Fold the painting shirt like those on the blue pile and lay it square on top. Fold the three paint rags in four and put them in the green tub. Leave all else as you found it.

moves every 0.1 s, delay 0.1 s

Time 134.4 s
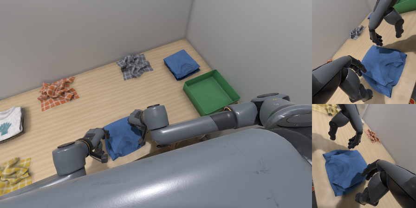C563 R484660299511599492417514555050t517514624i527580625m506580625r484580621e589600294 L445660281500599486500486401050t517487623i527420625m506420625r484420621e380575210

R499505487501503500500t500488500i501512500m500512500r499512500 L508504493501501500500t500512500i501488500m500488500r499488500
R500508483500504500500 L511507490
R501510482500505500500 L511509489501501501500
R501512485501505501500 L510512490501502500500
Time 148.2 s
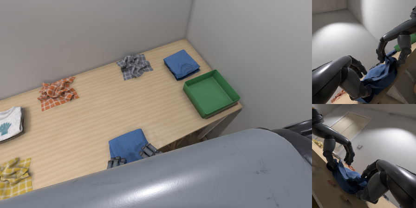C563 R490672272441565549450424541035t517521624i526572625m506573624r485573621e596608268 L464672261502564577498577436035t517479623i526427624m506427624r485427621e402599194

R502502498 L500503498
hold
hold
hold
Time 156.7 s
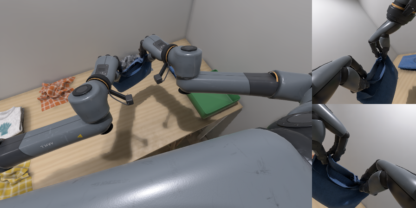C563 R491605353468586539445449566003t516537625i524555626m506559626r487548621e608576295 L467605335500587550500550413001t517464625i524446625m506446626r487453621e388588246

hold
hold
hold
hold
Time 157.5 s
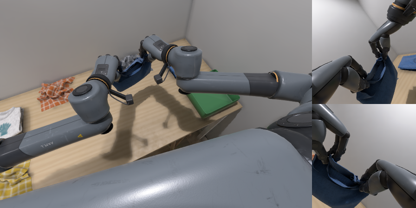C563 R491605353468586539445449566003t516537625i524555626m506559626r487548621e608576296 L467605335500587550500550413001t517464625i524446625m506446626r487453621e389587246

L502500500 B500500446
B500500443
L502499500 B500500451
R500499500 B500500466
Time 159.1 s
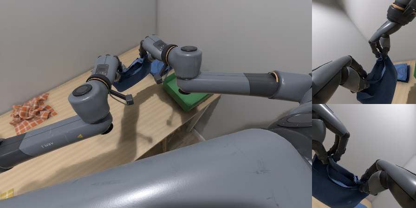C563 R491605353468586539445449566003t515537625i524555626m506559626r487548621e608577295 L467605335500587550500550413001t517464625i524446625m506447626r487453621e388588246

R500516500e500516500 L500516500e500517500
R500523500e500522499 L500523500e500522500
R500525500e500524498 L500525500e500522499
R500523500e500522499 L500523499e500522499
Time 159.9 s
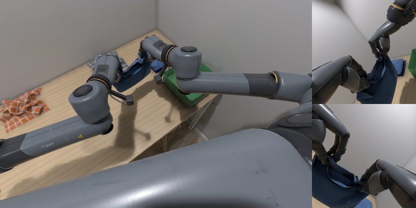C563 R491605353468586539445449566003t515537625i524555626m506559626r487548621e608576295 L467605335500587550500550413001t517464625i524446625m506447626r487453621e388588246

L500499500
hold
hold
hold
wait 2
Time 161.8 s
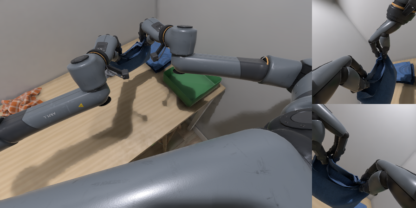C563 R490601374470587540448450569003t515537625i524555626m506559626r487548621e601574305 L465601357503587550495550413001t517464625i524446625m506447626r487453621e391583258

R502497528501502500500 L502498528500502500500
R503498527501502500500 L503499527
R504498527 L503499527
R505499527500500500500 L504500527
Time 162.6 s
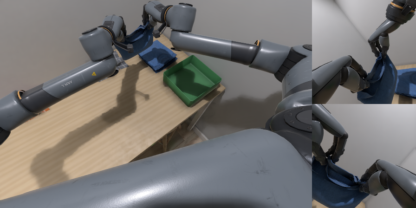C563 R493600398470587540449450570003t515537625i524555626m506559626r487548621e594570312 L468600382503587550495550413001t517464625i524446625m506447626r487453621e402581274

R508500528501499500500 L508502526500498500500e519497518
R509501528 L509502526e521498517
R510500528500499500500 L509502526501498500500e522497518
R510500528500499500500 L510502527
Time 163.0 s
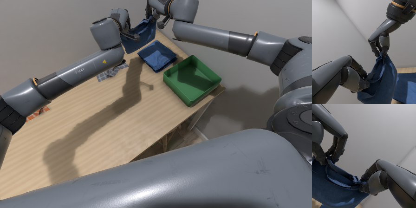C563 R496601409470587540448450569003t515537625i524555626m506559626r487548621e591568314 L471601392502587549497549413001t517464625i524446625m506447626r487453621e409580280

R510502528500499500500 L511504526500499501500
R511503527500499500500 L512504524500498501500
R511502526501499500500 L512503523
R510501522 L511503520501499500500
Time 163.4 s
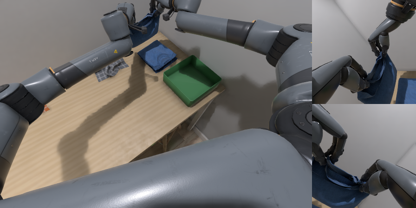C563 R500603422468587539446450568003t515537625i524555626m506559626r487548621e585562320 L477603404500587549499549413001t517464625i524446625m506447626r487453621e422578288

R509501519 L509503517
R507501514500499499500 L507503512500499500500
R506500510 L505502508500499500500
R504499506 L503501504
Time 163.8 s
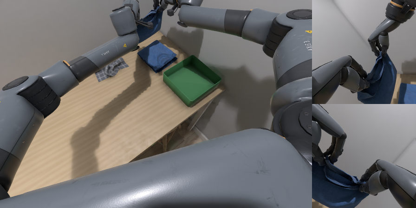C563 R503604429468587538445450567003t515537625i524555626m506559626r487548621e581557322 L480604411500587550500550413001t517464625i524446625m506447626r487453621e428577291

hold
hold
hold
hold
hold
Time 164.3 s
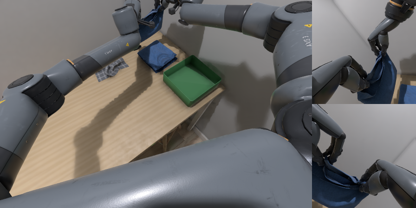C563 R504604431468587538445450567003t515537625i524555626m506559626r487548621e580555323 L481604412500587550501550413001t517464625i524446625m506447626r487453621e430577292

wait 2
R499502500 L499503500
R498507500 L498507501
R498511501 L498511502
R498514501 L498514503
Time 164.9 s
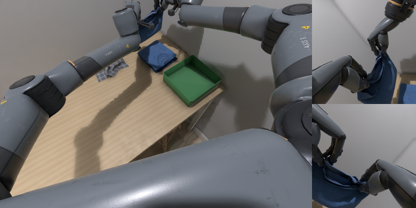C563 R503606431468587538445450567003t515537625i524555626m506559626r487548621e579556323 L480606413500587550500550413001t517464625i524446625m506447626r487453621e431577292

R498517501 L499517503
R498519501 L499518502
R499519501501501500500 L499518501
R498518500 L499518500e505504499
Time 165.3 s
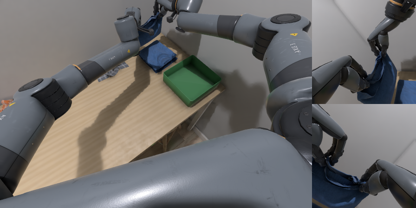C563 R502614432468587539445450567003t515537625i524555626m506559626r487548621e576564323 L479615414500587550501550413001t517464625i524446625m506447626r487453621e434580291

R500517499 L501517499e505504499
R503515498500500499500 L503515498499500500500e506504499
R506515492499500499500 L507515493e504506498
R510513488498500499500 L511513488498500500500
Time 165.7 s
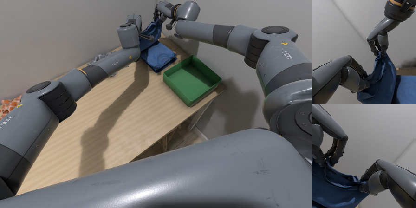C563 R504622430469587539445451567003t515537625i524555626m506559626r487548621e576569322 L481622413500587549501549413001t517464625i524446625m506447626r487453621e437582290

R513512486498500498500 L513512486497500500500
R513512486498500498500 L513511486497500500500
R511513487497500498500 L512512487497500500500
R511513488497500498500 L511512487496500500500
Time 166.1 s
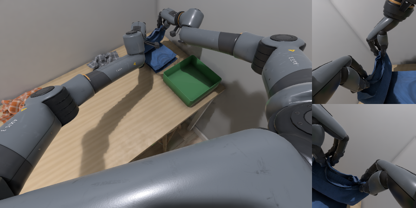C563 R508626425471589536444454569003t515537625i524555626m506559626r487548621e581571319 L486626408500589546501546411001t517464625i524446625m506447626r487453621e437585289

R511512488497500497500 L511512488496500500500
R512512487496500497500 L511511488496500500500
R511511487496500498500 L511512487496500500500
R511513488497500497500 L511512487495500500500
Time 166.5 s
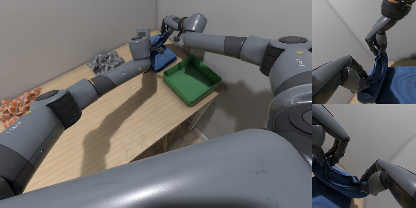C563 R514632419475592531442460571003t515537625i524555626m506559626r487548621e587570316 L491633402500592540501540408001t517464625i524446625m506447626r487453621e438588287

R510513488497500497500 L512512488495500500500
R511513489496500497500 L511512489495500501500
R511513489496500497500 L510513489495500500500
R510513489496500497500 L510513489495500500500
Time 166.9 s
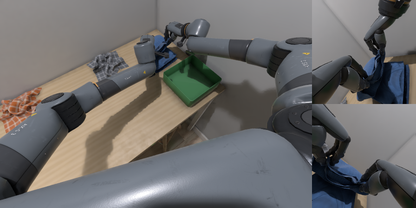C563 R519638414479594527441466573003t515537625i524555626m506559626r487548621e590569315 L496638396500594533501533406001t517464625i524446625m506447626r487453621e441589286

R509512489496500497500 L510513489495500500500
R508511490496500496500 L509512490495500500500e505500500
R508511492496500496500 L508511492495500500500e505499501
R507510494496500497500 L507509493495500500500e506499501
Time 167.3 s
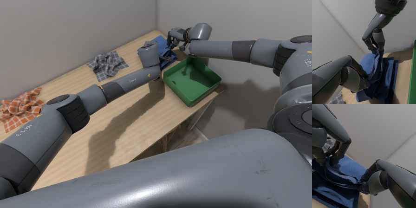C563 R522643410483596522439472575003t515537625i524555626m506559626r487548621e591568314 L499643393500596527501527404001t517464625i524446625m506447626r487453621e443590286

R505508495497500498500 L505508495496500500500
R503504496498500498500 L503506497
R502503497e498494504 L502503498499500500500
Re499495502 L501501498
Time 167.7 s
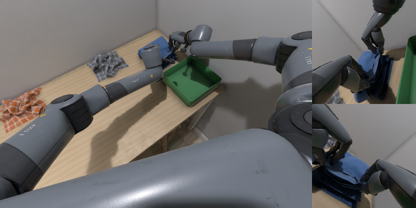C563 R524646408486597518439477576003t515537625i524555626m506559626r487548621e591565315 L501646391499597523501523403001t517465625i524446625m506447626r487453621e445590286

hold
hold
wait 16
Rt504526490i499487495m500493496r500504500 Lt503475490i499511495m500506496r500495501
Rt502505497i500503499m500503498r499516502 Lt501495496i501495499m500493499r499484502
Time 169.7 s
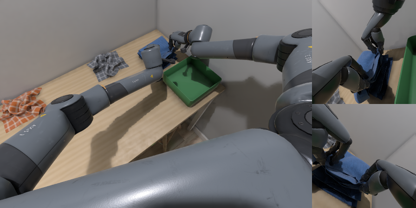C563 R524646408486597518439477576003t515537625i524555626m506559626r487548621e591564316 L502646390500597523501523403001t517465625i524446625m506447626r487453621e445590286

Rt502487499i501514500m500513499r498523500 Lt500512499i501485500m500480501r498477500
Rt502483499i502518499m500511499r498519500 Lt500517499i502482499m500485499r498481501
Rt501481499i502516499m500512500r499509499 Lt500519500i502483500m500486499r499491499
Rt500490499i501508499m500505500r500505499 Lt500509500i501491500m500494499r499495499
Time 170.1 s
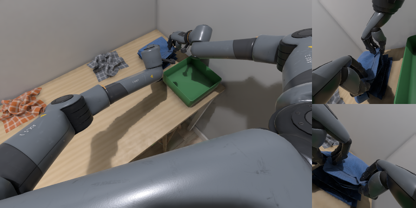C563 R524646408486597518439477576028t517525624i525569625m506570625r485570622e591564315 L501646390500597523501523403028t517475624i526431624m506431625r485430622e445590286

Rt500497500i500502500m500502500 Lt500502500i500498500m500497500
Rt500501500 Lt500498500
R500500499 L500499499
R501499498 L500499498
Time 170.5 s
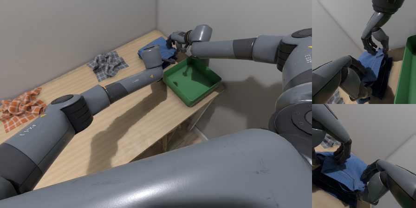C563 R524646408486597518439477576037t517520624i526573625m506574625r485573621e591564315 L502646390500597523501523403037t517480623i526426624m506426625r485427621e445590286

R502499497 L499499497
R502499497 L499499496
R502499497 L500499496
R502499497 L500499497
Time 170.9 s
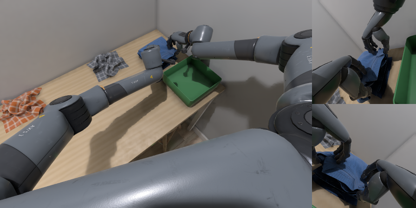C563 R525646407486597518439477576037t517520623i526573625m506574625r485573621e593564314 L501646389500597523501523403036t517479623i526426624m506426625r485427621e444591285

R502499497 L500499497
R502499497 L500499496
R502499497 L500499496
R502499497 L500499496
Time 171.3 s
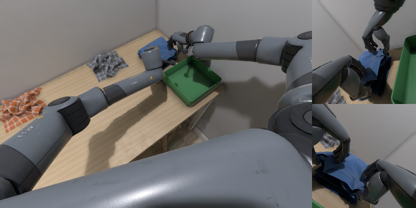C563 R526645405486597518439477576037t517520623i526573625m506574625r485573621e594564313 L501646387500597523501523403036t517479623i526426624m506426625r485427621e442592285

R502499497 L500498496
R502499497 L500499497
L500499498
hold
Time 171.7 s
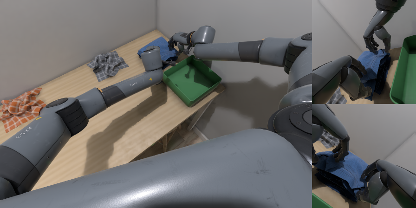C563 R527645404486597518439477576037t517520623i526573625m506574625r485573621e596564313 L502645386500597523501523403036t517479623i526426624m506426625r485427621e441592284

R500500500 L499500500
hold
hold
hold
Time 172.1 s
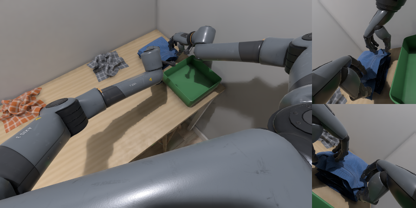C563 R527645404486597518439477576037t517520623i526573625m506574625r485573621e596564313 L501645386500597523501523403036t517479623i526426624m506426625r485427621e441592284

hold
R500495500 L500492499
R500490499 L500485497
R501485498 L499480496
R501482498 L496478494
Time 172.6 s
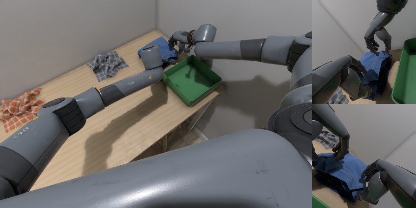C563 R527641404486597518439477576037t517520623i526573625m506574625r485573621e597561312 L501640385500597523501523403036t517479623i526426624m506426625r485427621e439591284

R501480497 L489481493499501500500
R502481497 L482486491499502500500e475497496
R502482495499501500500 L473490488499502500500e468498492
R501481494 L467492485499502500500e464500488
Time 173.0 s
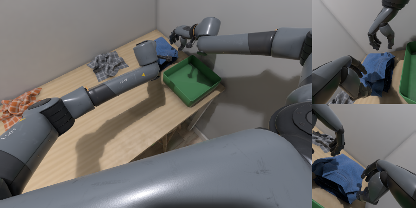C563 R528633403486597518439478576037t517520623i526573625m506574625r485573621e599555311 L494633381500598522499522402036t517479623i526426624m506426625r485427621e428591283

R502482492499501500500 L464494485
R502482490499501500500 L464496485499502500500
R501483489499501500500 L466499487
R501484489499501500500 L467501489500502500500
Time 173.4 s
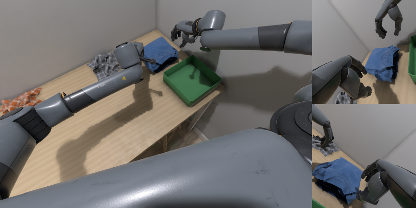C563 R529626399487598517440478577037t517520623i526573625m506574625r485573621e602551309 L481631375501598521497521402036t517479623i526426624m506426625r485427621e417591277

R501487490 L468504490501503500500
R502491492500501500500 L468506491502503500500e474496481
R500495495 L468507492502503499500
L468509493501503499500
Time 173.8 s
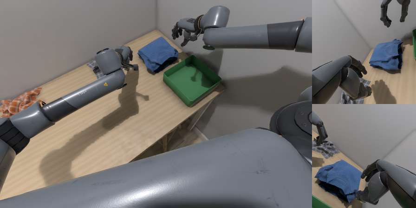C563 R529621396487598517441479578037t517520623i526573625m506574625r485573621e606548306 L465633371502597524492524403036t517479623i526426624m506426625r485427621e403590267

L469511494501502500500
L472511495501502500500
L479510496501502500500
L485507498
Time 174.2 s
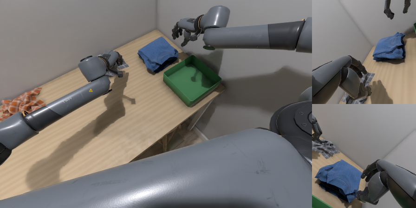C563 R529621395487598517441479578037t517520623i526573625m506574625r485573621e606548306 L454637369503597525489525404036t517479623i526426624m506426625r485427621e398590261

L492504499
hold
L500500500
hold
L500500499500501500500t500498500i500501500m500503500r500502500
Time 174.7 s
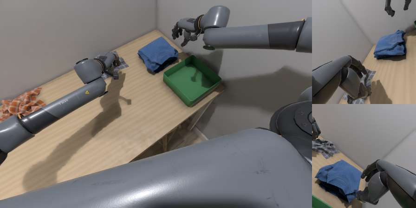C563 R529621396487598517441479578037t517520623i526573625m506574625r485573621e606548306 L451639368503597525489526404036t517479623i526426624m506426625r485427621e396590258

L502500497501503499500t500496500i500504500m500505500r500505500
L506501494503504499500m500505500
L509503491504506498500t499496500i500504500m500505500r500505500
L512504490505509498500t499497500i500504500m500505500r500505500
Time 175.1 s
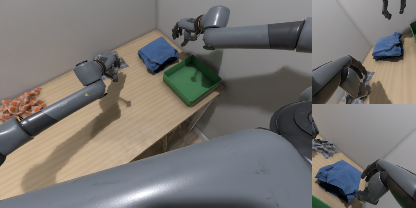C563 R529621395487598517441479578037t517520623i526573625m506574625r485573621e606548306 L454640366506596528484529406028t517475623i526430624m506432625r486432621e395591256

L514505491506511498500t500497500i500504500m500505500r500505500
L517507492506511497500t500497500i500504500m500505500r500505500
L518507495506512496500t500496500i500504500m500505500r500505500
L518508498506512497500i500504500m500505500r500505500
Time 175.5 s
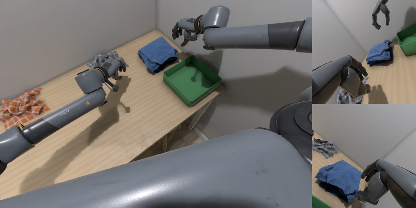C563 R529621396487598517441479578037t517520623i526573625m506574625r485573621e606548306 L460642363514593534472537412020t517472623i525434624m506437625r486437621e396593253

L518509500506512497500t500496500i500504500m500506500r500505500
L519510501506511497500t500496500i500504500m500506499r500505500
L519510503506511496500t500496500i500504500m500506499r500505500
L519511505506512496500t500496500i500504500m500505500r500505500
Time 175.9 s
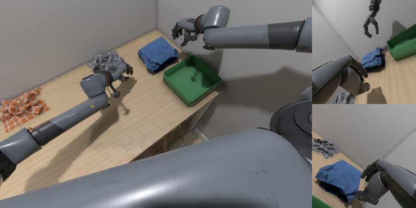C563 R529621396487598517441479578037t517520623i526573625m506574625r485573621e606548306 L469646364526588540457547423008t517467623i525440624m506445624r487444621e400598253

L519511508506512497500t500496500i500504500m500504500r500504500
L520511509506512497500t500496500i500504500
L519512510506511497500t500496500i500504500m500501500
L519512511506510497500t500496500i500504500r500501500
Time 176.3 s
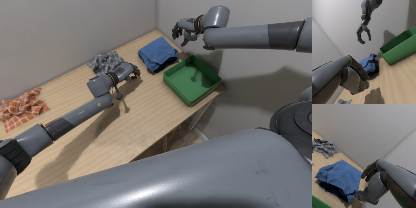C563 R529621396487598517441479578037t517520623i526573625m506574625r485573621e606548306 L477650367535584542448555435000t517463623i524444624m506449624r487448621e405599257

L519512513504507498500t500496500i500504500
L518511515502503499500t500498500i500501500m500501500
L515509513t501490497i500505498m500503499
L511507510t502481492i499511495m500506497
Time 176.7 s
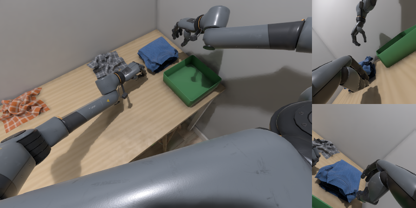C563 R529621395487598517441479578037t517520623i526573625m506574625r485573621e606548306 L486656374541581542444559442000t517459623i524447624m506449625r487449621e417602266

L506504505t504474488i499515493m500507496
Lt503483492i499510495m500505497
Lt502492497i500506498m500502499
Lt501501500i500501500m500499500
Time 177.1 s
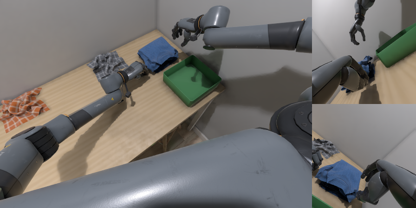C563 R529621396487598517441479578037t517520623i526573625m506574625r485573621e606548306 L487657375541581543444559442000t516456622i524448624m506450624r487449621e419602267

Lt500501500i500500501
Li500501500
L501500501m500501500
L503499503i500501499
L505499505
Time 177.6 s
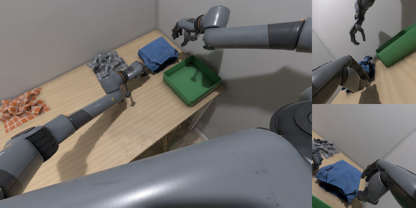C563 R529621396487598517441479578037t517520623i526573625m506574625r485573621e606548306 L487657375541581543444559442000t516459623i524447625m506449624r487449621e419602267

L507499507
L507498507
L506497507t501494498i500504499m500503499r500504500
L506495506t502484494i499510496m500506497
